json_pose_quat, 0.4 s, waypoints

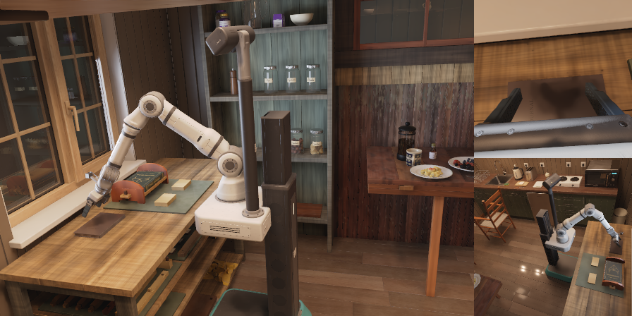R 702 161 86, 58 4 -81, 6 -100 0, 98. Base. Camera -544 1522 839, 34 -89 -31, -94 -33 -7
{"arm": {"position": [0.702, 0.161, 0.086], "rotation": [0.011, -0.952, -0.027, -0.305], "gripper": 0.098}, "base": [0.000, 0.000, 0.000]}

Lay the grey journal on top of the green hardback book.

{"arm": {"position": [0.748, 0.162, 0.043], "rotation": [0.011, -0.952, -0.027, -0.306]}}
